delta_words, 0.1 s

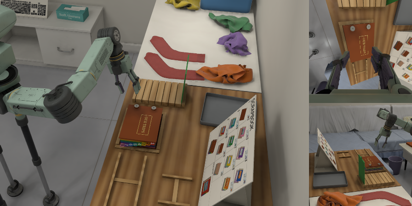R -93 977 1152, 29 95 -13, 92 -32 -23, 60. Base. Camera 1191, 1 68 74, 100 -1 0

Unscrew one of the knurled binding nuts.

R right 17 down 19 away 7 tipaway 8 cw 25 tipright 1 close 27 B500500500
